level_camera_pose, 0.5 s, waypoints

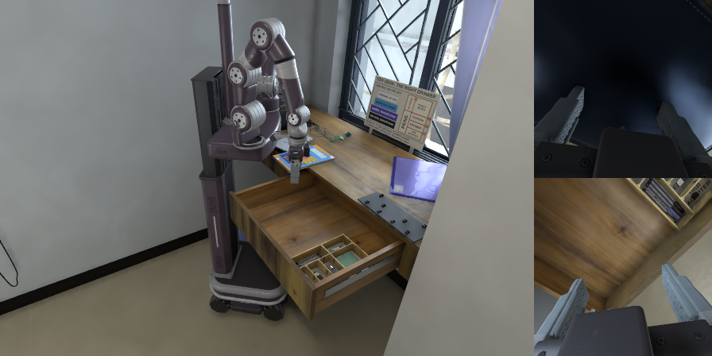R 105 631 1032, 1 100 -1, -17 0 -99, 94. L 97 773 1942, 0 100 0, 77 0 63, 94. Base. Camera 1696, 0 54 84, 100 1 0
R526658508501600499483500401094 L524693736500600500577500563094 B500500500

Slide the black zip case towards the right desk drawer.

L516694731500600499578500563094
